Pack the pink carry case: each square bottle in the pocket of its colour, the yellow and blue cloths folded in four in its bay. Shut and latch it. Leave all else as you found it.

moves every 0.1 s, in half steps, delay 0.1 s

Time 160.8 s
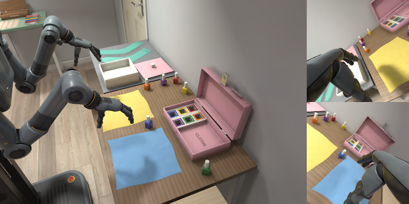C540 R454652405500600499592500539096t517487622i529606624m506607625r482607621e364658386 L410637501500600501408500461096t517513622i529394623m506393625r482393621e332657488

hold
R500496500 L500496500
R500484500e500484500 L500484500e500484500
R500468500e498466499 L500468500e497466500
R500456500e500458500 L500456500e500456500
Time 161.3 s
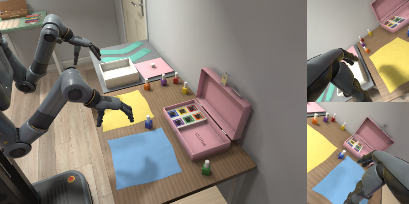C540 R454649405500600499592500539096t517487622i529606624m506607625r482607621e365657386 L410634501500600501408500461096t517513622i529394623m506393625r482393621e332656488

R498448499e506458502 L498448499e509456502
R498450499e506458502 L500450500e509458502
R500458500e502460501 L500458500e503460500
R502462501e500460500 L500462500e498462499
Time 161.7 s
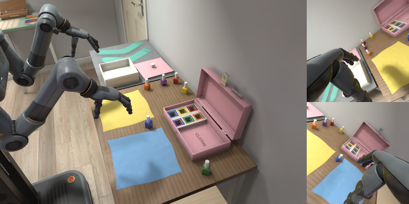C540 R454639405500600499592501539096t517487622i529606624m506607625r482607621e366647386 L410624501500600501408500461096t517513622i529394623m506393625r482393621e333646488

R500460500e500460500 L500462500e498460499
R500458500e500460500 L500460500e500460500
R500460500e498460499 L498460499e499460502
R500464500e496460499 L500462500e496460499
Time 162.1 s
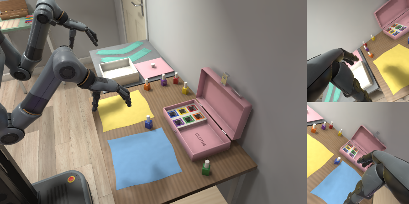C540 R454630405500600499592500539096t517487622i529606624m506607625r482607621e366638386 L410615501500600501408500461096t517513622i529394623m506393625r482393621e333637488

R500474500e490460497 L500472500e487462497
R500486500e491476498 Le489478498
hold
hold
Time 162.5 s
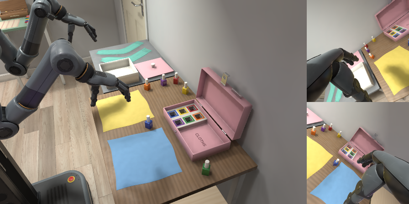C540 R454625405500600499592500539096t517487622i529606623m506607625r482607621e364631386 L410610501500600501408500461096t517513622i529394623m506393625r482393621e331630488

L502498501
R500500500
hold
Re505502485 L498498499
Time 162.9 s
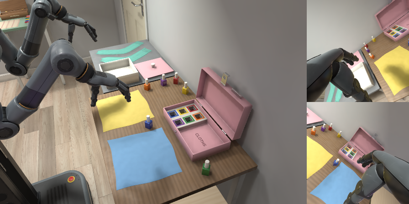C540 R454625405500600499592501539096t517487622i529606623m506607625r482607621e364631386 L410610501500600501408500461096t517513622i529394623m506393625r482393621e332630488

Re506504471
hold
hold
hold
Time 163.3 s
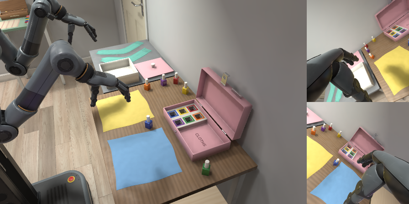C540 R454625405500600499592500539096t517487622i529606623m506607625r482607621e365631382 L410610501500600501408500461096t517513622i529394623m506393625r482393621e332630488

hold
B500500497
B500500488
B500500476
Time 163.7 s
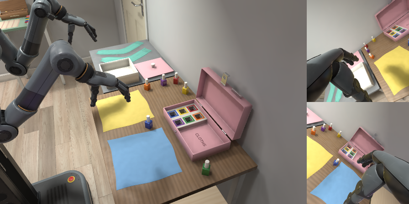C540 R454625404500600499592500538096t517487622i529606623m506607625r482607621e365631382 L411610500500600501408500462096t517513622i529394623m506393625r482393621e332630488

R500500497 B500500463
R501500496 B500500453
L501500496 B500500444
B500500437
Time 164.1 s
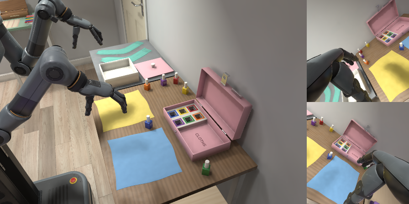C540 R452625389500600499596500528096t517487622i529606623m506607625r482607621e361631378 L420610490500600501404500473096t517513622i529394623m506393625r482393621e339630487

R498500499 B500500431
L500498500 B500500427
B500500424
B500500423
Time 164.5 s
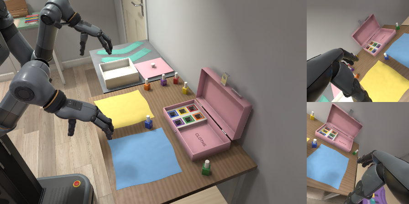C540 R443625363500600499600501507096t517487622i529606623m506607625r482607621e353631372 L434610468500600501400500494096t517513622i529394623m506393625r482393621e353630483

B500500423
L500500500 B500500426
B500500431
B500500438
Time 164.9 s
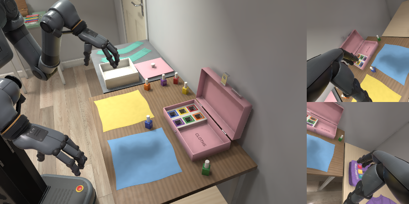C540 R428625338499600500599500484096t517487622i529606623m506607625r482607621e342631367 L443610442500600501401500517096t517513622i529394623m506393625r482393621e368630475

B500500446
B500500455
B500500466
L500500503 B500500477
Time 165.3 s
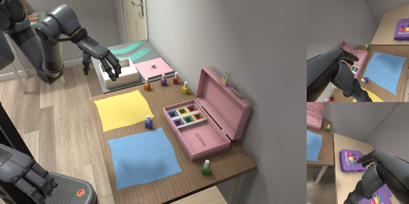C540 R414625323499600500595500468096t517487622i529606623m506607625r482607621e333631365 L445610423500600501405500532096t517513622i529394623m506393625r482393621e377630467

R502498501 B500500489
R503498503 L499500504 B504500497
B515500501
B529500501
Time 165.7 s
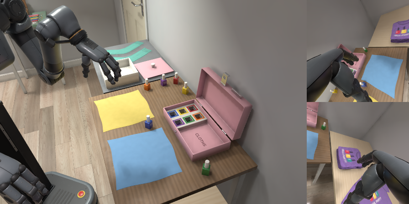C540 R412625320500600500594500465096t517487622i529606623m506607625r482607621e332631364 L446610420501600501406501535096t517513622i529394623m506393625r482393621e380630464

B542500501
R512508495 L514506493 B551500500
B557500500
B559500500
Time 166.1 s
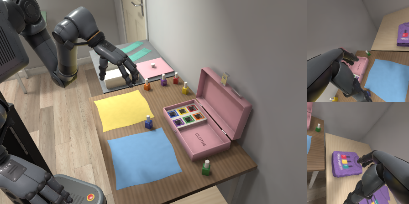C540 R431625313499600500594500465096t517487622i529606623m506607625r482607621e348631359 L465610413501600501406500535096t517513622i529394623m506393625r482393621e396630459

B557500500
B550500500
B540500500
B528500500
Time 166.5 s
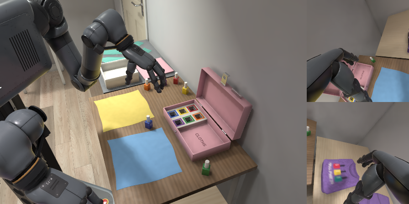C540 R454626305499600500594501465096t517487622i529606623m506607625r482607621e371631350 L488610404500600501406500535096t517513622i529394623m506393625r482393621e419630450

B514500500
B503500505
B499500516
B499500531
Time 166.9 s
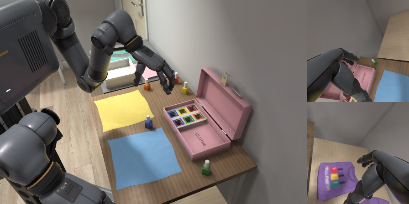C540 R459625304499600500594501466096t517487622i529606623m506607625r482607621e378631347 L492610404500600501406500534096t517513622i529394623m506393625r482393621e426630447

R503500503 L503500503 B500500545
R509502502 B500500556
L503502503 B500500564
L497500503 B500500570
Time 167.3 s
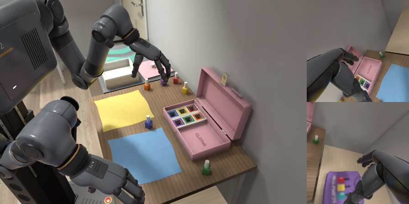C540 R475625320499600500598501483096t517487622i529606623m506607625r482607621e387631349 L490610424500600501402500518096t517513622i529394623m506393625r482393621e416630456

L495498503 B500500573
R499498502 B500500573
B500500569
B500500563
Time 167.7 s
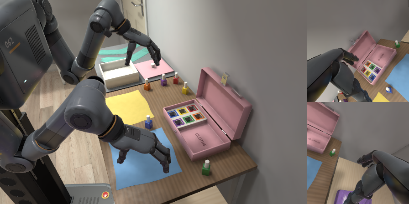C540 R487625341500600499600500502096t517487622i529606623m506607625r482607621e395631352 L482610447500600501400500498096t517513622i529394623m506393625r482393621e406630462

B500500554
R497500497 B500500543
L500498497 B500500530
B500500516
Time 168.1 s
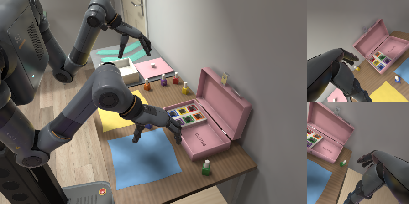C540 R495625361500600499598501518096t517487622i529606623m506607625r482607621e404631357 L473610464500600501402500482096t517513622i529394623m506393625r482393621e394630468

R501500496 L502500494
hold
hold
L499500502
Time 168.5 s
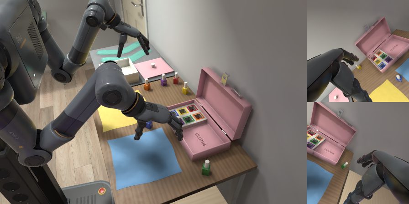C540 R496625361500600499598501519096t517487622i529606623m506607625r482607621e404631357 L473610464500600501402500481096t517513622i529394623m506393625r482393621e393630468

hold
hold
hold
hold
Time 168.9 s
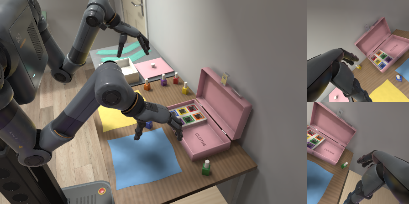C540 R496625361500600499598500519096t517487622i529606623m506607625r482607621e404631357 L473610464500600501402500481096t517513622i529394623m506393625r482393621e393630468

hold
Lr501508501
Lr503537497
Lr505562472
Lr504556453
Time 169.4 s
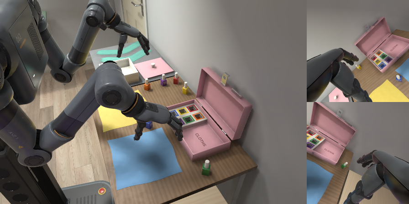C540 R496625361500600499598500519096t517487622i529606623m506607625r482607621e404631357 L473610464500600501402500481096t517513622i529394623m506393625r484417621e393630468

Lr502529451
hold
Lr500499490
Lr500499497
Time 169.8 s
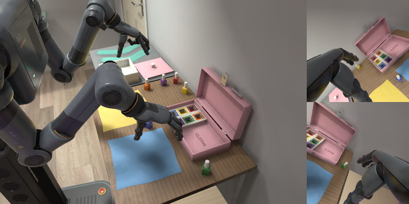C540 R496625361500600499598500519096t517487622i529606623m506607625r482607621e404631357 L473610464500600501402500481096t517513622i529394623m506393625r487460569e393630468

hold
Rr501492501
Rr503463497
Rr505438472
Rr504446451
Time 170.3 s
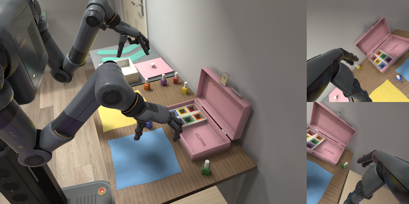C540 R496625361500600499598500519096t517487622i529606623m506607625r484583621e404631357 L473610464500600501402500481096t517513622i529394623m506393625r487459567e393630468

Rr502471455
Rr500493475
hold
Rr500500494
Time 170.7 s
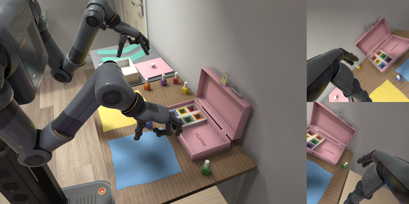C540 R496625361500600499598500519096t517487622i529606623m506607625r487539572e404631357 L473610464500600501402500481096t517513622i529394623m506393625r487459567e393630468

R506508502t500505502i499495501m500494500e499502489 L502508507t500495502i499505501m500506500e489500509
R519524506501498498500t500511502i499489501m500489500e498504472 L503524518500498500500t500489502i499511501m500511500e471500528
R535544512500496497500t500511502i499489501m500488500e500504450 L504546535500496497500t500489502i499511501m500512500e449500532
R552564519501496496500t500511500i499488500m500488500e506502429 L507568553500494497500t500489500i499512500m500512500e431502519
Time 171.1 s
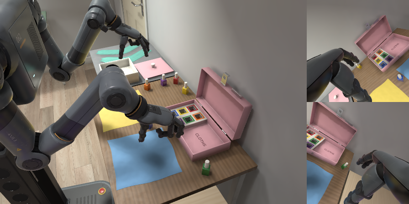C540 R499629362500600500598500520088t517494624i528597625m506599625r487540567e404632354 L473614467500600501402501480087t517506624i528402625m506401625r487459567e390630470

R564580521502494494500t500510500i499488500m500488500e516496411 L511584564500492497500t500490500i499512500m500512500e428500507
R570588520502494494500t500510500i499489500m500488500e526490409 L512590569501490496500t500490500i499511500m500512500
R570592520502494494500t500512500i499489500m500488500e533490444 L511592570502490494500t500488500i499511500m500512500
R571592522502494494500t500511500i499489500m500488500 L511594573501492496500t500489500i499512500m500512500
